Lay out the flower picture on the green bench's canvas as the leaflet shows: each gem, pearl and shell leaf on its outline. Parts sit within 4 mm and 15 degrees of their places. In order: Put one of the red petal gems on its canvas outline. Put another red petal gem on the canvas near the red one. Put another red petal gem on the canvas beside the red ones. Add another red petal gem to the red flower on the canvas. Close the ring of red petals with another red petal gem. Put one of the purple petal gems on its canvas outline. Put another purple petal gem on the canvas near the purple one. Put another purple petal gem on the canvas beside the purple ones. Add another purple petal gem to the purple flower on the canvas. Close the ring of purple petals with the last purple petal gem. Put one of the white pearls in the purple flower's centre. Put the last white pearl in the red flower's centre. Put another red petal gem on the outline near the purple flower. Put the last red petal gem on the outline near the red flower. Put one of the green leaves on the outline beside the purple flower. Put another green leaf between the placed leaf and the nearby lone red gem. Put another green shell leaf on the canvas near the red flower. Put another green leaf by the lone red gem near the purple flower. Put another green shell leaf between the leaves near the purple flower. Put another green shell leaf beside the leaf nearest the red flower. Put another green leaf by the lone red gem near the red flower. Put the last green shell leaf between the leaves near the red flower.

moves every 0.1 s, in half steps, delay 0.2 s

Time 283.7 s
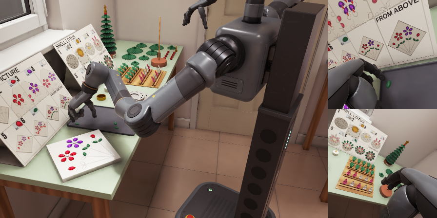C530 R541591616499600500417500556096t517487622i529606623m506607625r482607621e650544593 L417667507515599505594484529049t517499623i528409625m506456575r487460567e484621436

L501506498
hold
L500502500
L503500502
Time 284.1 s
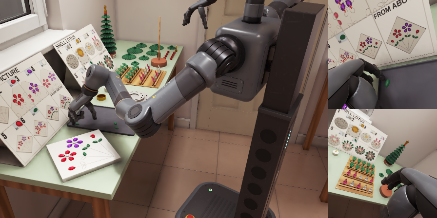C530 R541591616499600500417500556096t517487622i529606623m506607625r482607621e650544593 L417669507515599505594484529049t517499623i528409625m506456575r487460567e484621436

L508500503
L512500503
L514500504
L517500504
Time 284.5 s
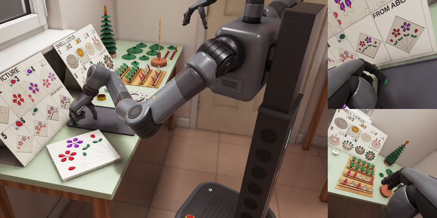C530 R541591616499600500417500556096t517487622i529606623m506607625r482607621e650544593 L418669508515599505594484529049t517499623i528409625m506456575r487460567e484621436

L518500505
L520498506
L520500506
L519500507
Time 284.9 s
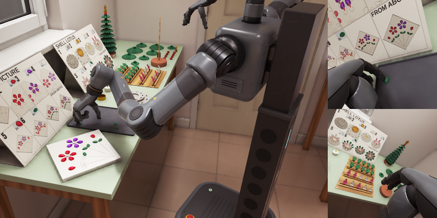C530 R541591616499600500417500556096t517487622i529606623m506607625r482607621e650544593 L422669509515599505594484529049t517499623i528409625m506456575r487460567e486622436

L517500506
L518500505
L520500506
L517500506
